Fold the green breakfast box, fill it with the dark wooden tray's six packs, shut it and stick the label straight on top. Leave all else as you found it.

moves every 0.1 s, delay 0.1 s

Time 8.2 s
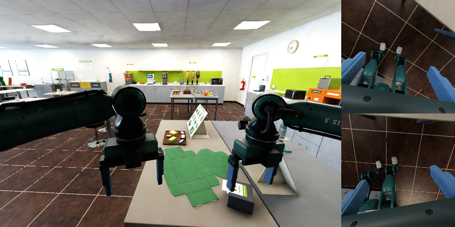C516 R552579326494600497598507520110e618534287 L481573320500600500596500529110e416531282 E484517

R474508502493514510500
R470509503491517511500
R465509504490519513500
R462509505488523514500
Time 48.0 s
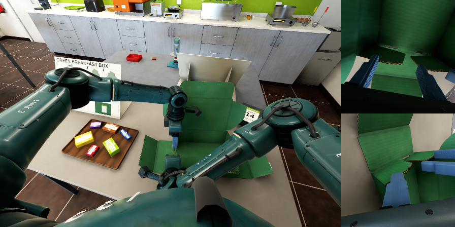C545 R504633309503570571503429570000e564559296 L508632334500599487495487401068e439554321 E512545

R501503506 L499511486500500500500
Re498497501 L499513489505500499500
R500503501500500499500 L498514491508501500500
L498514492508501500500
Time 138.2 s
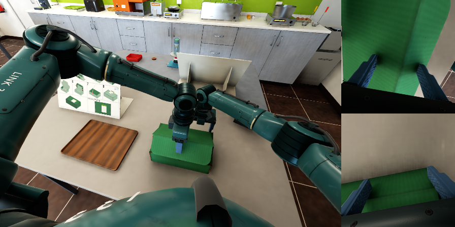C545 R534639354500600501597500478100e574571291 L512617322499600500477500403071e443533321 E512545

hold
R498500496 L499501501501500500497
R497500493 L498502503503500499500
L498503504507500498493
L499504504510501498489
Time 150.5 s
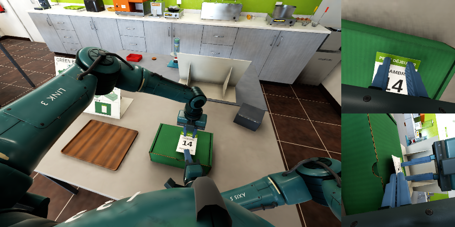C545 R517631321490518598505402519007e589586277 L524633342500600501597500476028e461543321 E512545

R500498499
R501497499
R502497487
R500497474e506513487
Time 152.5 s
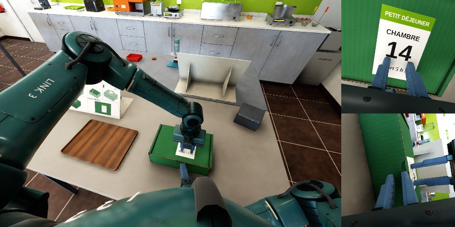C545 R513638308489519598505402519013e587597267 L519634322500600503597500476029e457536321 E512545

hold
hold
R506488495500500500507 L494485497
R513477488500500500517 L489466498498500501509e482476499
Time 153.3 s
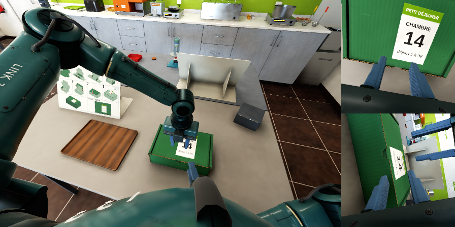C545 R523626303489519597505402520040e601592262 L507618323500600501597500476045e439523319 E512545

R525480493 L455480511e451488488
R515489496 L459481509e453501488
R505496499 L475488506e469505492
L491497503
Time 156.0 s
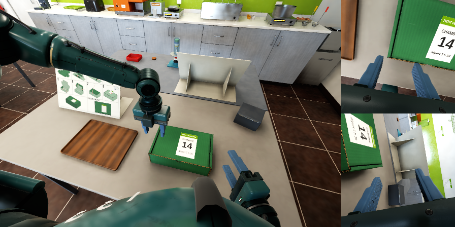C545 R546606300489519598505402520060e625573248 L488609328500600501597501476053e421522314 E512545

done
